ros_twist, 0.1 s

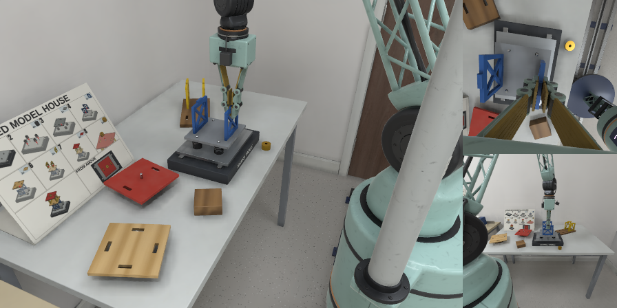R 639 -60 185, 0 1 -100, -92 -40 0, 6. Base. Camera -131 674 722, 60 -57 -55, -69 -73 1

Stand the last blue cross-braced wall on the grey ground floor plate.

twist: {linear: {x: 0.000, y: 0.000, z: 0.000}, angular: {x: 0.00, y: 0.00, z: 0.00}}
gripper: {position: 0.034}
cmd_vel: {linear: {x: 0.000, y: 0.000}, angular: {z: 0.00}}
